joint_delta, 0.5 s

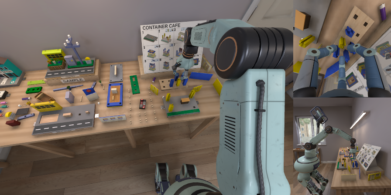R joints -2 39 73 0 58 -8, 581 26 874, 0 0 -100, 98 19 0, 31, tips 0 -23 147, 21 12 146, -20 11 147. Torso joints 214. Base. Camera 45 213 1448, 54 2 -84, 4 -100 0

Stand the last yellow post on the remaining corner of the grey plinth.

R501525509500466500499t500501500i500500500m500500500
